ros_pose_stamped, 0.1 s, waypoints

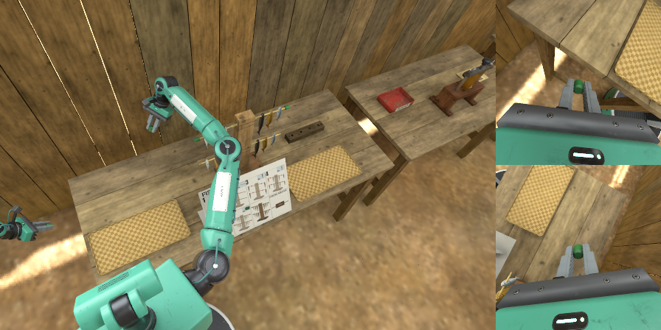R 702 -426 361, -1 50 -86, 92 34 19, 16. L 737 122 83, 0 -69 -72, -98 -15 14, 17. Base. Camera -181 -68 1481, 36 -41 -84, -67 -74 8
right_pose: {position: {x: 0.7015, y: -0.4262, z: 0.3609}, orientation: {x: -0.534, y: -0.804, z: -0.215, w: 0.147}}
right_gripper: {position: 0.0165}
left_pose: {position: {x: 0.7367, y: 0.1220, z: 0.0831}, orientation: {x: 0.722, y: -0.583, z: 0.235, w: 0.290}}
left_gripper: {position: 0.0168}
base: {forward: 0.0000, left: 0.0000, turn_left: 0.000}

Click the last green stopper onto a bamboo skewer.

right_pose: {position: {x: 0.7009, y: -0.4279, z: 0.3610}, orientation: {x: -0.535, y: -0.804, z: -0.214, w: 0.144}}
right_gripper: {position: 0.0000}
left_pose: {position: {x: 0.7365, y: 0.1212, z: 0.0835}, orientation: {x: 0.723, y: -0.587, z: 0.233, w: 0.282}}
left_gripper: {position: 0.0000}
base: {forward: 0.0009, left: -0.0710, turn_left: -0.049}
